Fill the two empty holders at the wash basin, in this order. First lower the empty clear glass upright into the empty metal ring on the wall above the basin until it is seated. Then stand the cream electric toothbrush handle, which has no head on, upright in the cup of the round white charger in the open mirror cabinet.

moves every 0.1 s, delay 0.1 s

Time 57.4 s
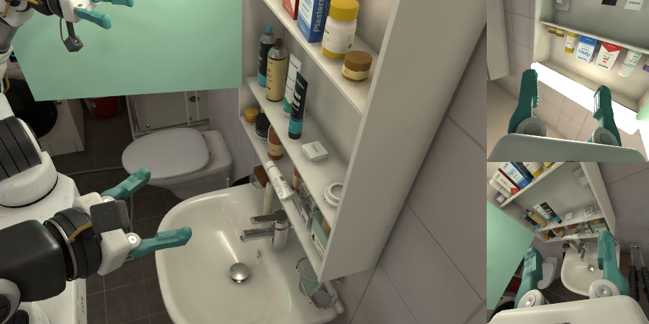C544 R480590327566529569561533428072e400616244 L447577430596507473527495596072e347633449

hold
R500502500 L500502500
R500509500e500509500 L500508500e500509500
R501517500e500517500 L501517500e500517500
R501524500e500524500 L501524500e500524500
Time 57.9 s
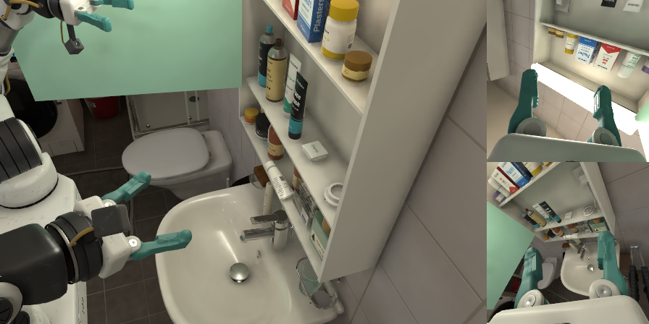C544 R480592327566529569561533428072e400618244 L446579430596507473527495596072e346634449

R501528500e499527500 L501528500e499528499
R501528500e499527500 L501528500e499527499
R500525500e500525500 L500525500e500525500
R500522499e500523500 L500522500e501523500
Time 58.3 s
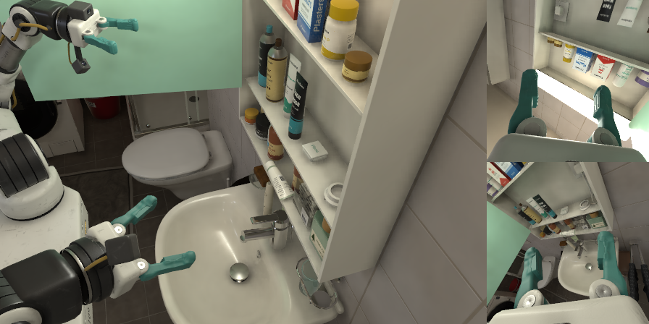C544 R480604327566529569561533428072e399628244 L447591430596507473527495596072e346645449

R500519499e500520500 L500520500e501520500
R501515500e501516500 L501515499e501515501
Re502510501 L501508500e501508501
L501502500
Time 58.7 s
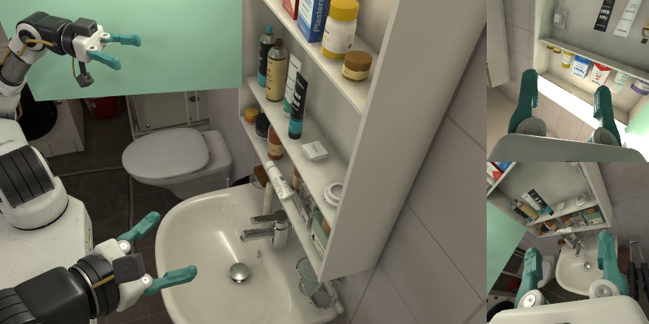C544 R480611327566529569561533428072e399637244 L447598430596507473527495596072e346654449

R500500500
hold
hold
hold
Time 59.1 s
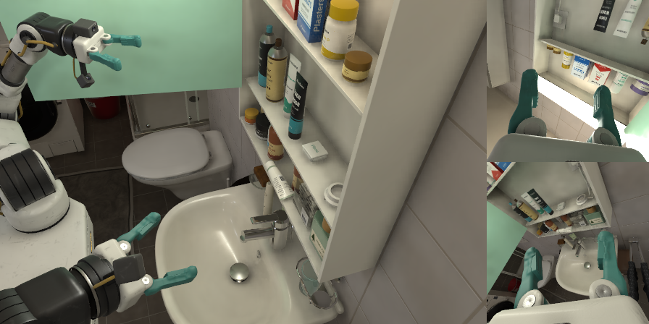C544 R480611327566529569561533428072e400638244 L447598430596507473527495596072e346654449

L511506501507500500500
L523514501514501500500
L538524501523501500500
L548531502529502500500
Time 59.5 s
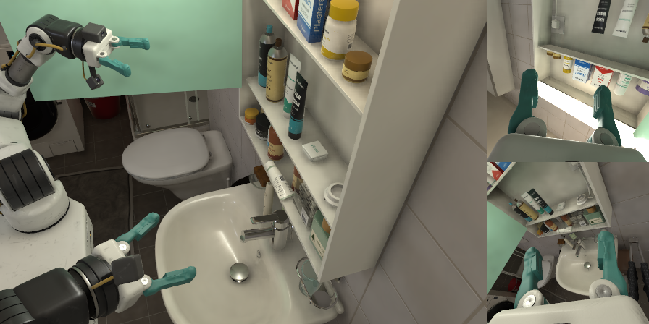C544 R480611327566529569561533428072e400638244 L452602430596510473528483594072e349654451

L551537500533503500500
L549539497535504500500e522487512
L544541493535504500500e522484509
L540543490535505501500e522486509
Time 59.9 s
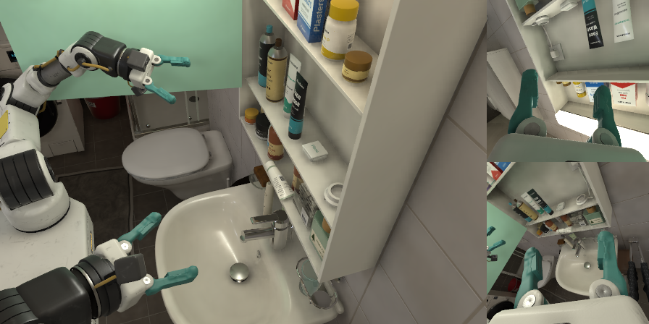C544 R480611327566529569561533428072e400638244 L473617430595522476532442575072e359650456

L536545488534507501500e521485507
L533547487534508501500e524484505
L531549485534508502500
L529549483533509502500
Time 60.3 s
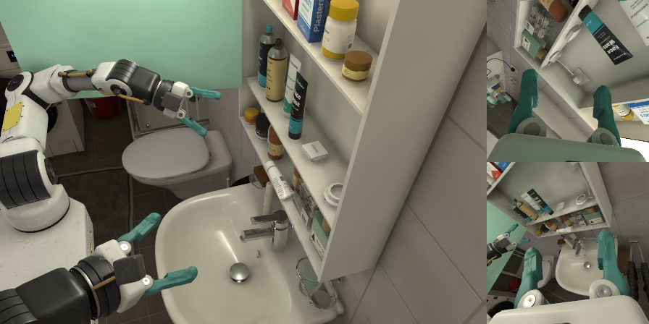C544 R480611327566529569561533428072e399638244 L488636425592533479539415536072e369644459

L527552481534511502500
L524553480534512502500
L522553480533512503500e537492502
L521555479532513504500e542495500
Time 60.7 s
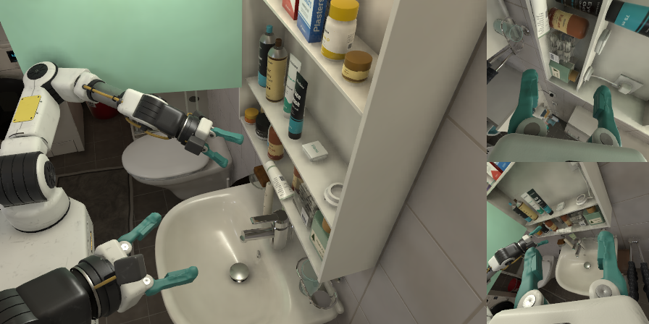C544 R480611327566529569561533428072e400638244 L499657417588544484542410488072e381637461

L519556479531514504500e544498497
L518557479531515504500e546499494
L517558478531517505500e548501491
L517560478531517505500
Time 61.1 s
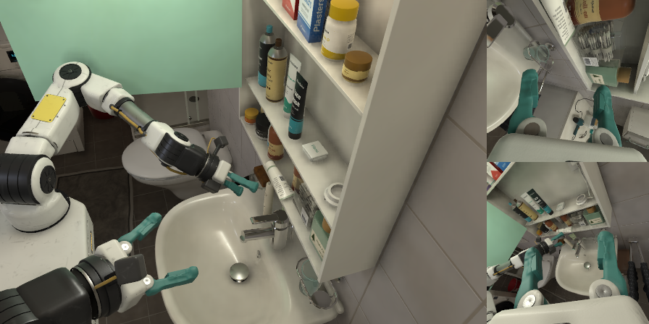C544 R480611327566529569561533428072e400638244 L507680408583555488539428443072e399637460

L517560480530518505500
L517561481529519506500e550506478
L517561482528520506500e548508474
L516561483527520506500e546512471
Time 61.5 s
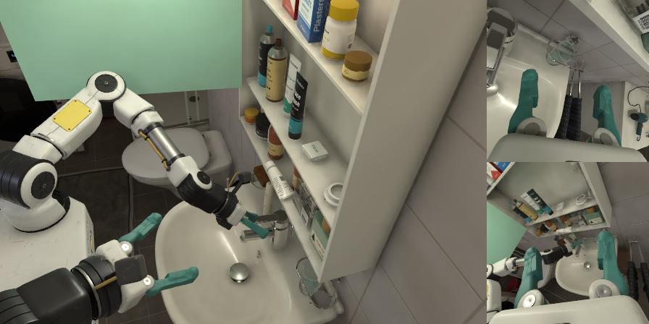C544 R481611327566529569561533428072e399637244 L515705400576565492524461411072e419639453

L515555486525518506500e541513470
L512546490521516505500e534512471
L509535493515512504500
L505523495510508503500
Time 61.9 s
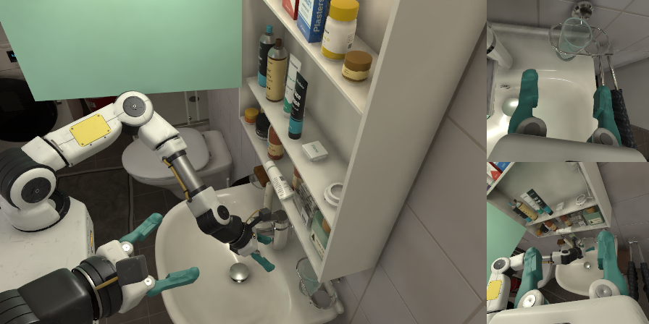C544 R481611327566529569561533428072e399637244 L522727395570572496501493400072e436644441

L502511497506504502500
hold
hold
hold
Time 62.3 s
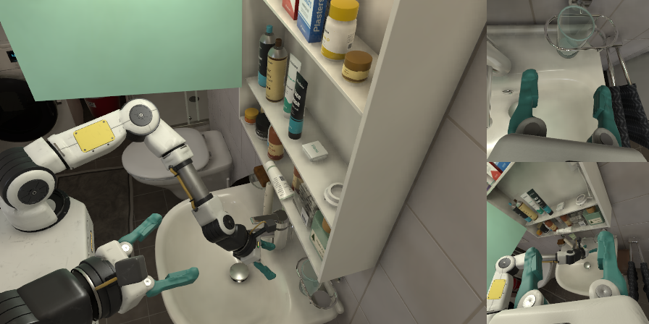C544 R481611327566529569561533428072e399637244 L523731394568573498496500400072e441645436

hold
hold
L498499501
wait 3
L510504499500499494500
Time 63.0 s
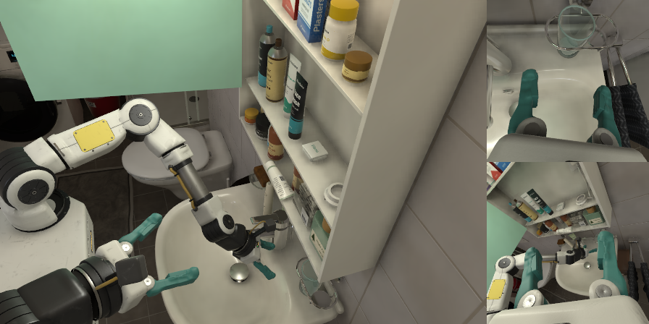C544 R481611327566529569561533428072e399637244 L523731394568573498496500400072e440645436

L523508498500498489500
L534512498499497484500
L538512498499496482500e502550489
L536514498500497485500e504546482
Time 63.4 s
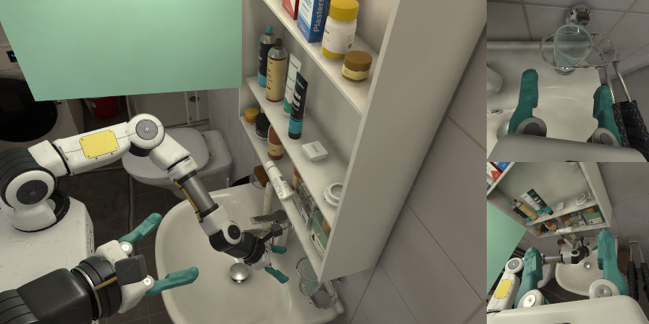C544 R481611327566529569561533428072e399637244 L533735393579562500500500400072e442655434

L533513499500498489500e506536477
L528511500500499494500
L523510501
L518507501
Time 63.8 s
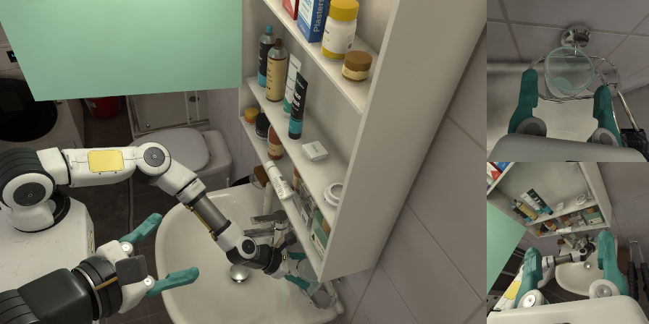C544 R481611327566529569561533428072e399638244 L547741393586552502502500400072e445670425

L514505501
L507503501
hold
L499499500
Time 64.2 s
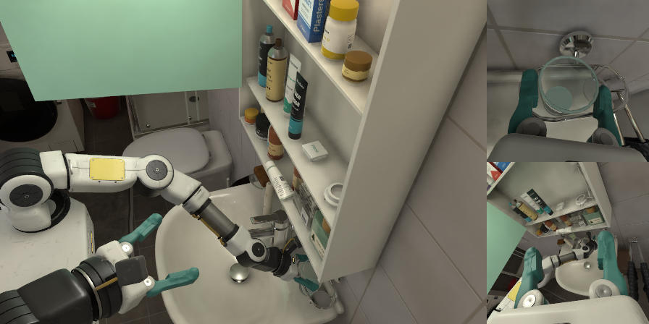C544 R481611327566529569561533428072e399638244 L552743393586551502502500400072e447673418

L499499500500500500460
L499499500500500500460
L499499501500500500460
L499499501500500500460
L499499501500500500490
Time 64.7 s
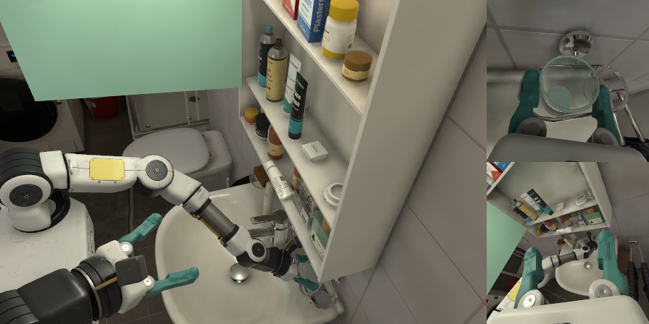C544 R481611327566529569561533428072e399638244 L552743393586552502502500400066e447673417

L499499501500500500490
L499499501500500500490
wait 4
L499488501
L499476501
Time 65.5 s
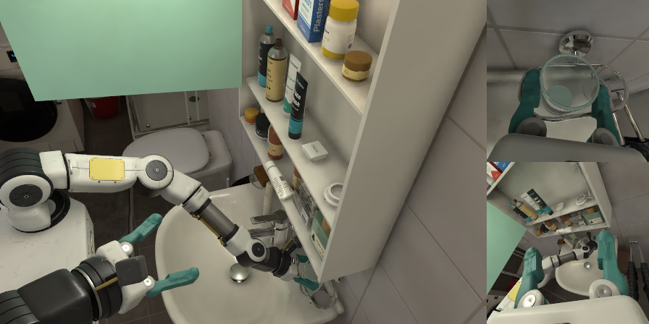C544 R481611327566529569561533428072e400638244 L552743393586552502502500400066e447673418

L499464500500499499500e500476515
L499458499e502474513
L501459491500497500500e503473504
L505465482500496500500
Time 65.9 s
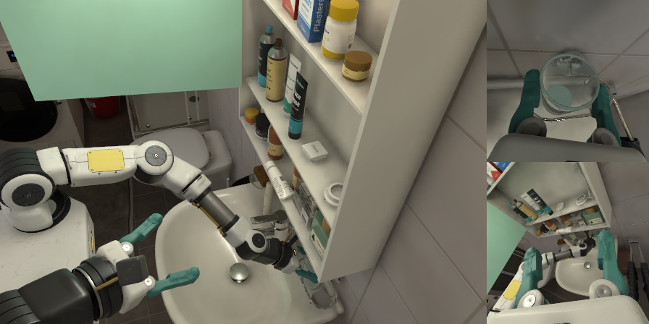C544 R481611327566529569561533428072e399638244 L552731393586551503503500400066e447664423

L508479471500495500500
L510491466500495500500
L507502472500496500500
L503507484
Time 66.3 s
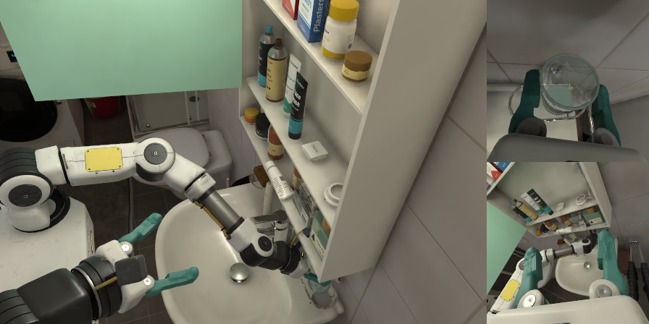C544 R481611327566529569561533428072e399638244 L555722383585552508510500400066e451659415

L500505494500499499500
hold
hold
hold
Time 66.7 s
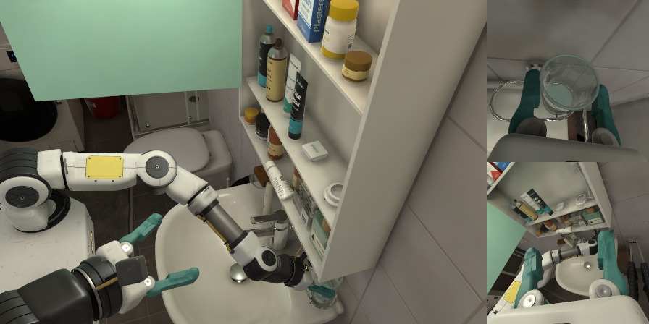C544 R481611327566529569561533428072e399637244 L556724378585551510512500401066e452662410

hold
hold
L498499501
L498501501
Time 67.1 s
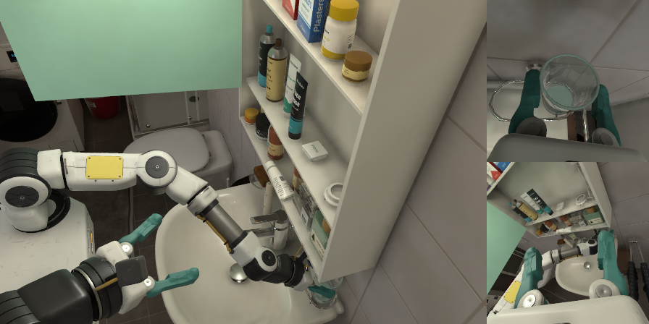C544 R481611327566529569561533428072e399638244 L556724378585551510512500401066e452662410

L499503501
L499505500
L498505501
L498505500
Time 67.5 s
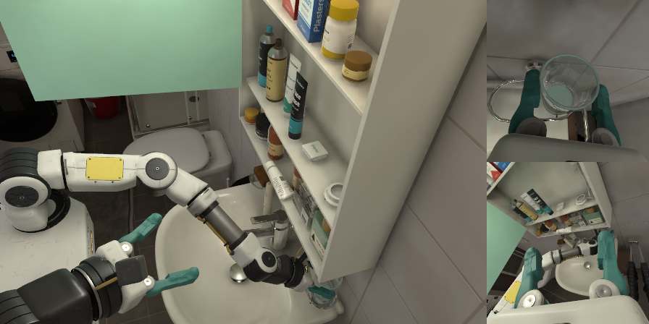C544 R481611327566529569561533428072e399638244 L556726378585551510512500401066e452663409

L498505501
L498505500
L498504500
L499504500
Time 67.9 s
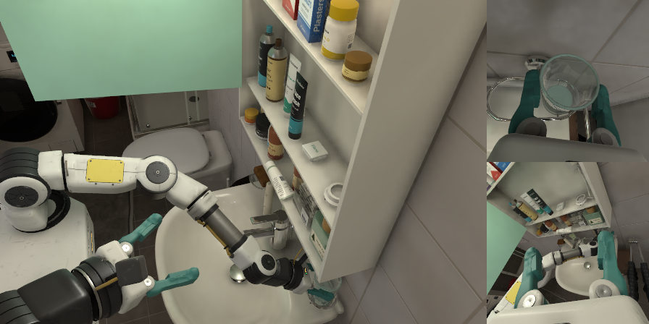C544 R481611327566529569561533428072e399638244 L556729378585551510512500401066e452665408

L499505501499500500500
L498505501
L498504501
L499498501
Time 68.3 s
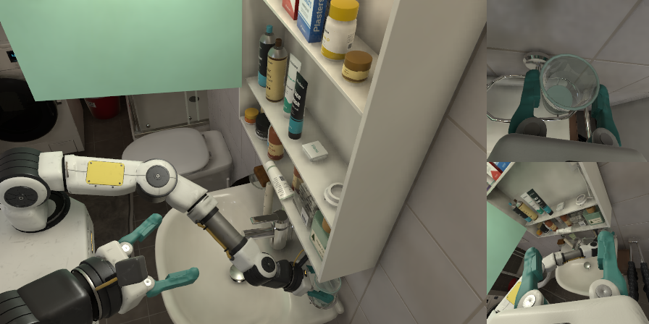C544 R481611327566529569561533428072e399638244 L556731378585551510512499401066e452666407

L499498501
hold
hold
hold
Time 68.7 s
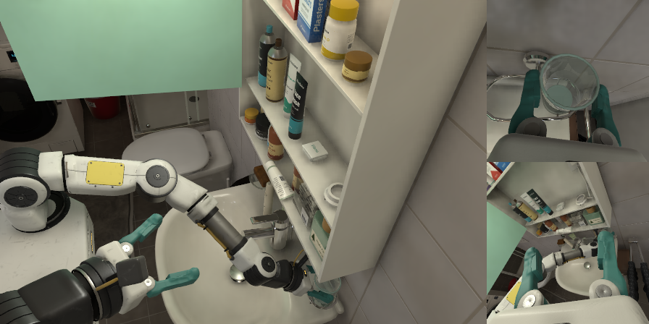C544 R481611327566529569561533428072e400638244 L556731378585552510512499401066e452666407

hold
L498499500500500500510
hold
hold
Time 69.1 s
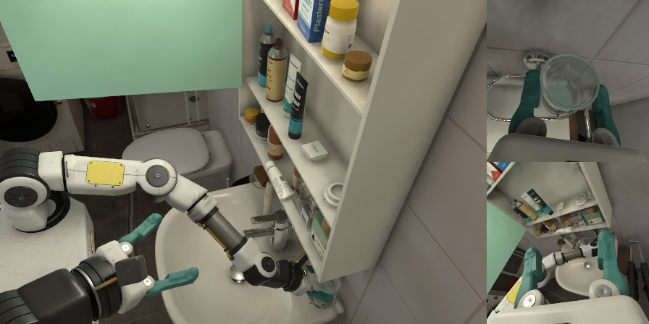C544 R481611327566529569561533428072e399638244 L556731378585552510512499401066e452666407

hold
hold
hold
L496497501
L487494499
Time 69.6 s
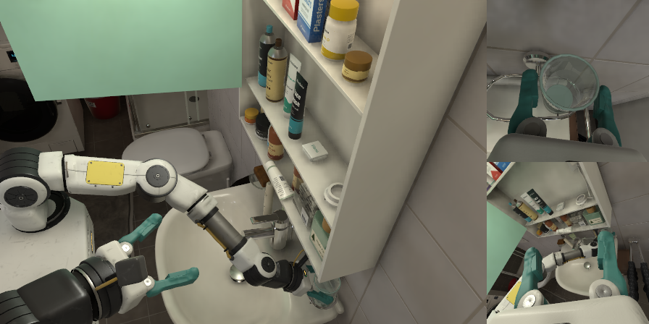C544 R481611327566529569561533428072e399638244 L556731378585552510512499401072e452666407

L475489499
L462485499
L454484504500499501500e489480537
L451483513499497502500
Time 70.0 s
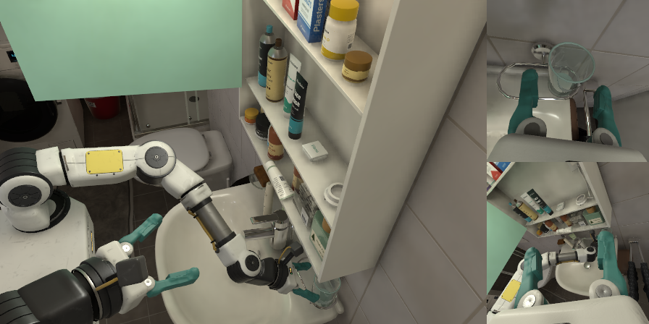C544 R481611327566529569561533428072e399638244 L545726378585552510512499401072e451660416

L451483522499496504500
L453485530499495504500
L455487534499495504500e476479534
L456489538499495504500e471480535
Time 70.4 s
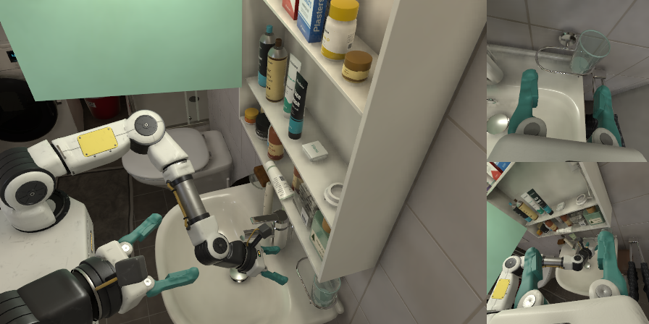C544 R481611327566529569561533428072e400638244 L525720387582556513517499402072e444651432

L458491540499495504500e469481532
L460492543499495504500e467480528
L462495544499495504500e464482527
L464497547499495505500e462482523
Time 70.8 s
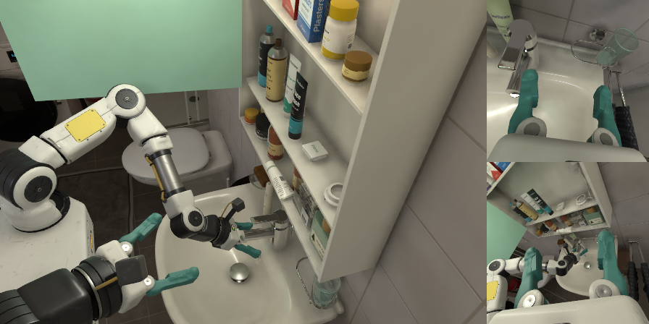C544 R481611327566529569561533428072e400638244 L508716403578560518523498403072e431642445

L467499548499494505482e462482520
L470502551499494505500e462484516
L474504553499494504500e465486512
L481509554499493505500e473492508
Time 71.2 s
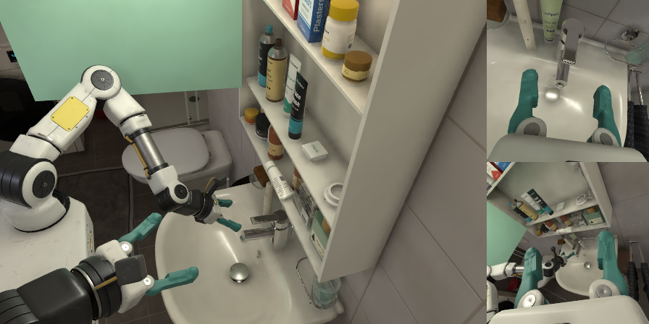C544 R480611327566529569561533428072e400638244 L496717423572565522531498405072e415635454

L490514552499492506500
L505520544499492506500
L516522533499493505500
L519519520499494504500
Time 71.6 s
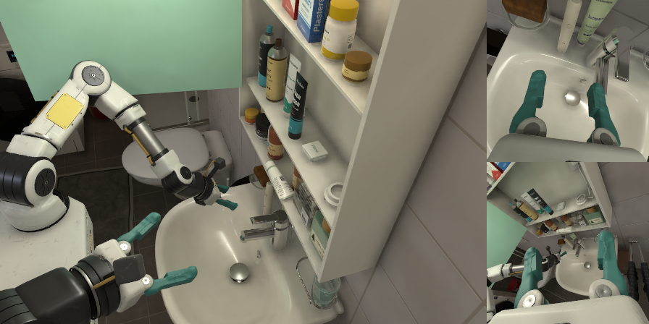C544 R480611327566529569561533428072e399638244 L495723443565571528541500409054e409634456

L515512510
L507505503500498501500
hold
hold
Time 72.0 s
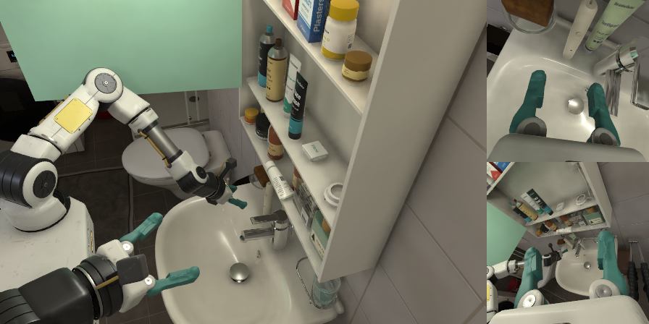C544 R481611327566529569561533428072e399637244 L500728447561573531545500411054e415637455

hold
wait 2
L500499499
L500499499
hold
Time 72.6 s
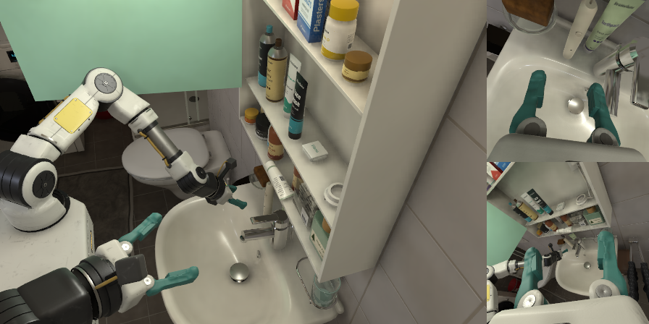C544 R481611327566529569561533428072e399638244 L500728447561573531545500411054e415637455

hold
L511505505502502496500
L524510511503504492500e504528503
L535515517505505489500e506539502
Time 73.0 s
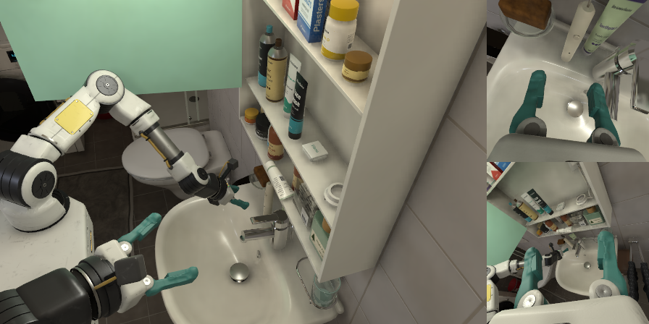C544 R480611327566529569561533428072e399637244 L503729448564571531543500410054e416639455

Re499500500 L540517520505505489500e509543498
L538517518504504492500
L531514515
L523510510
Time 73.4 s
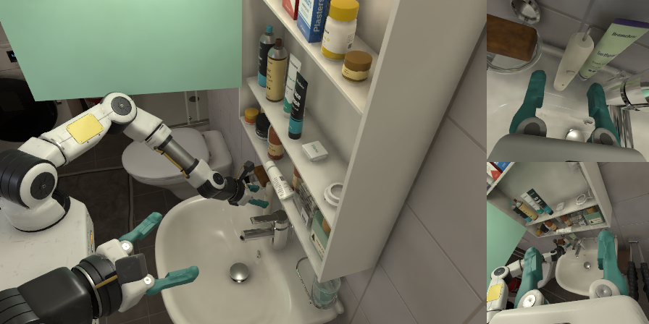C544 R481611328566529569561533428072e399637244 L519737455573561530538500408054e421654453

L516506507
L508503504
hold
hold
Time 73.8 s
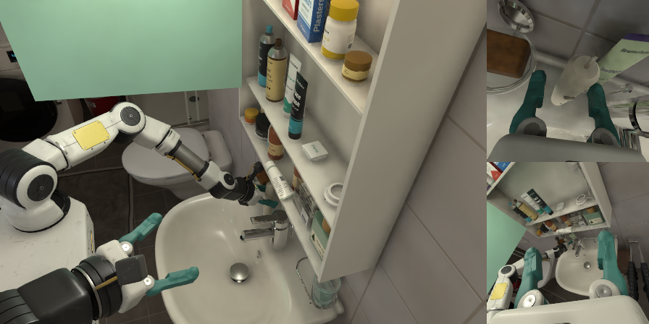C544 R481611327566529569561533428072e399637244 L525739458574560530538500408054e426658449

L499499500500500500460
L499499500500500500460
L499499500500500500460
hold
L499498500500500499462
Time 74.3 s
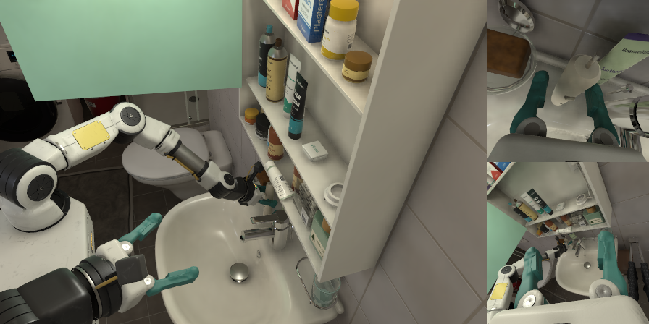C544 R481611327566529569561533428072e399637244 L525739458574560530538500407038e426659449

hold
hold
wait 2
L499499499
hold
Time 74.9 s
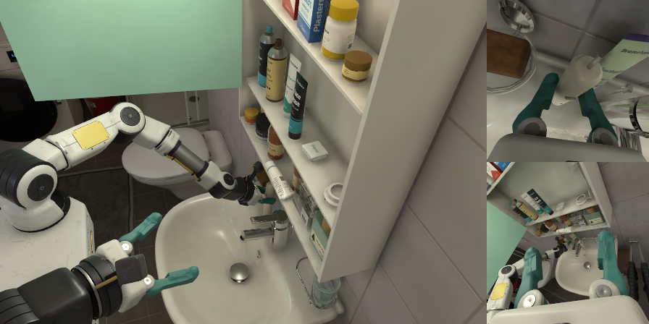C544 R481611327566529569561533428072e399637244 L525739458574560530538500408024e426659450

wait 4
L499498500
hold
hold
hold
L494487498
L488475495
L477466489500502501500
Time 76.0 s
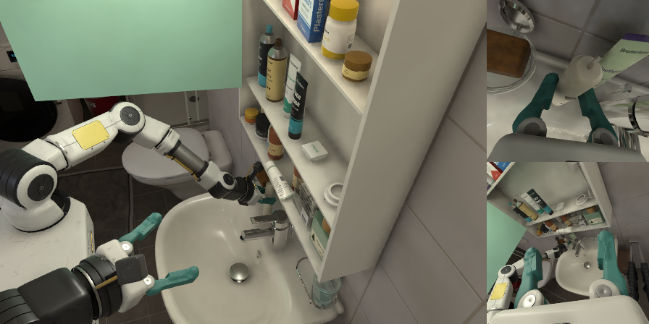C544 R481611327566529569561533428072e399637244 L524738457574560530538500407024e425657450

L467464481500505501500e474465514
L463461476500506501500e468463513
L466459475499507500500
L473455474499507500500
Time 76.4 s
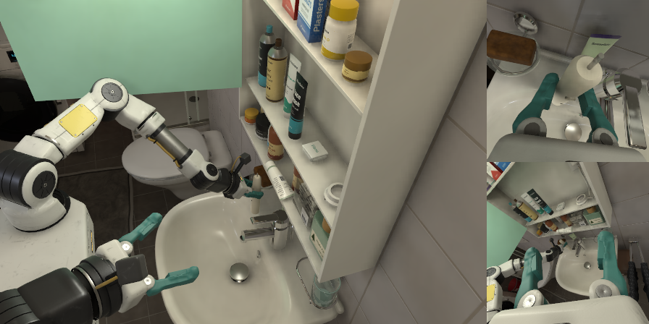C544 R481611327566529569561533428072e399638244 L513724451575561527533500406024e415643456

L480452474500507500500
L486450472500506500500
L491449472500506500500e487453482
L496448472500507500500e489453476
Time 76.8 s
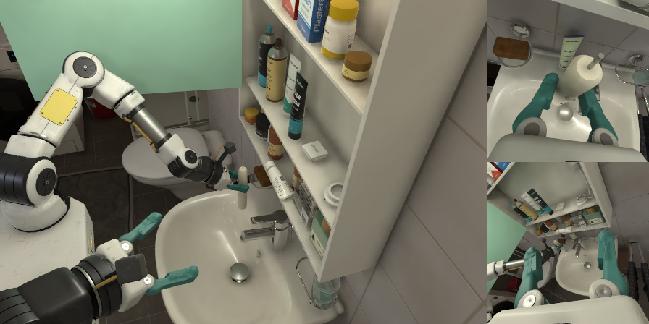C544 R481611327566529569561533428072e399637244 L503705440577561519524500403024e407624453

L500447473500507500500e491453470
L504447473500507500500e493454463
L507448473500506500500e494456456
L510448473500506500500e495458447
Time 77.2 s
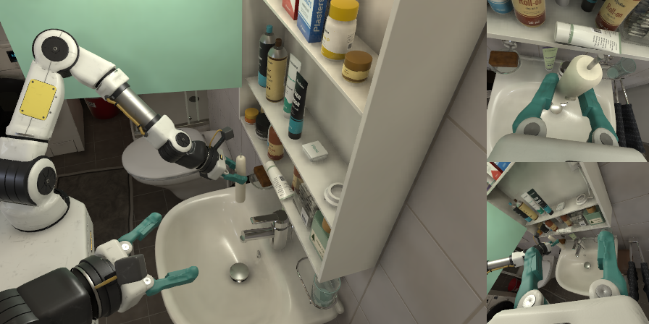C544 R480611327566529569561533428072e399637244 L503683429578561512515500401024e403605442

L512449473500506500500e497461439
L511456477500505500500
L510465481500504500500
L509470484500504499500
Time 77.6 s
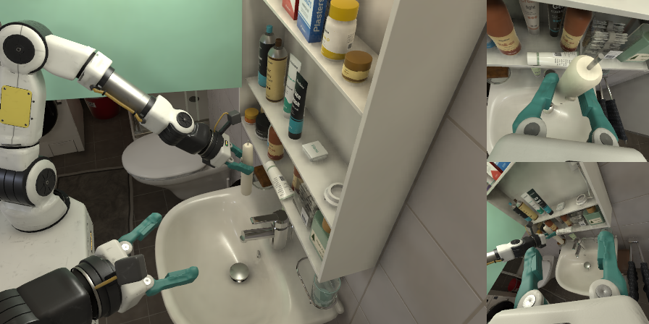C544 R481611327566529569561533428072e399637244 L507664419578562506508500400024e401589418

L510465483500504498500
L512457480500505499500
L514453477500505500500
L514454476500504500500
